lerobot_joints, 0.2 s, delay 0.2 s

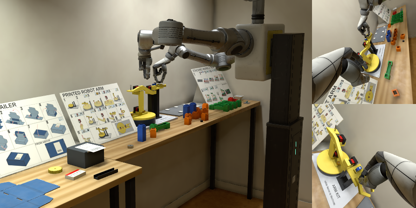R joints 57 31 -52 104 41 -79 43, 681 -13 248, 0 -1 -100, 87 48 0, 3, tips 16 37 134, 17 63 136, 7 49 68, -11 46 60. L joints 48 93 -48 131 91 -47 5, 532 315 322, 0 0 -100, -67 74 0, 20, tips 16 -32 134, 25 -68 135, 7 -69 135, -11 -44 71. Torso joints 815. Base. Camera -759 2057 604, 57 -80 -20, -82 -58 0
{"right_j1.pos": 57.0, "right_j2.pos": 30.8, "right_j3.pos": -52.2, "right_j4.pos": 104.3, "right_j5.pos": 40.8, "right_j6.pos": -78.6, "right_j7.pos": 43.3, "right_grip.pos": 3, "right_thumb_x.pos": 16.3, "right_thumb_y.pos": 37.2, "right_thumb_z.pos": 134.2, "right_index_x.pos": 16.9, "right_index_y.pos": 63.3, "right_index_z.pos": 135.7, "right_middle_x.pos": 7.3, "right_middle_y.pos": 48.6, "right_middle_z.pos": 67.9, "right_ring_x.pos": -10.7, "right_ring_y.pos": 46.2, "right_ring_z.pos": 60.2, "left_j1.pos": 48.4, "left_j2.pos": 92.7, "left_j3.pos": -47.8, "left_j4.pos": 131.4, "left_j5.pos": 91.2, "left_j6.pos": -47.1, "left_j7.pos": 5.2, "left_grip.pos": 19, "left_thumb_x.pos": 15.6, "left_thumb_y.pos": -32.3, "left_thumb_z.pos": 134.1, "left_index_x.pos": 25.4, "left_index_y.pos": -68.2, "left_index_z.pos": 135.2, "left_middle_x.pos": 6.8, "left_middle_y.pos": -68.7, "left_middle_z.pos": 135.4, "left_ring_x.pos": -11.2, "left_ring_y.pos": -43.6, "left_ring_z.pos": 71.1, "t1.pos": 814.7, "forward.pos": 0.0, "left.pos": 0.0, "turn_left.pos": 0.0}

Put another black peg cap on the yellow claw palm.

{"right_j1.pos": 56.6, "right_j2.pos": 30.9, "right_j3.pos": -52.3, "right_j4.pos": 104.3, "right_j5.pos": 40.4, "right_j6.pos": -78.4, "right_j7.pos": 43.3, "right_grip.pos": 0, "right_thumb_x.pos": 18.2, "right_thumb_y.pos": 54.8, "right_thumb_z.pos": 128.0, "right_index_x.pos": 20.3, "right_index_y.pos": 45.6, "right_index_z.pos": 129.0, "right_middle_x.pos": 7.2, "right_middle_y.pos": 48.6, "right_middle_z.pos": 67.8, "right_ring_x.pos": -10.7, "right_ring_y.pos": 45.4, "right_ring_z.pos": 60.8, "left_j1.pos": 48.4, "left_j2.pos": 92.7, "left_j3.pos": -47.8, "left_j4.pos": 131.4, "left_j5.pos": 91.2, "left_j6.pos": -47.1, "left_j7.pos": 5.2, "left_grip.pos": 19, "left_thumb_x.pos": 15.4, "left_thumb_y.pos": -31.6, "left_thumb_z.pos": 134.1, "left_index_x.pos": 25.4, "left_index_y.pos": -68.2, "left_index_z.pos": 135.2, "left_middle_x.pos": 6.8, "left_middle_y.pos": -68.8, "left_middle_z.pos": 135.4, "left_ring_x.pos": -11.1, "left_ring_y.pos": -43.5, "left_ring_z.pos": 70.6, "t1.pos": 814.7, "forward.pos": 0.0, "left.pos": 0.0, "turn_left.pos": 0.0}
